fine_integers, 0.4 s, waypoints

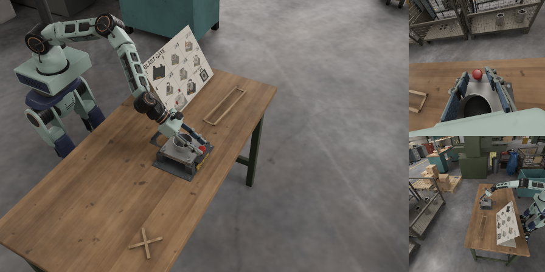R 829 -48 110, 71 18 -69, 25 -97 0, 48. Base. Camera 1295 -865 1140, -33 61 -72, 89 47 -1
82920,-4787,11030,-27734,-3602,-11995,4802,0,0,0

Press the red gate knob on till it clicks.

78596,-5941,20428,-27742,-3606,-11962,4800,-2,12,0
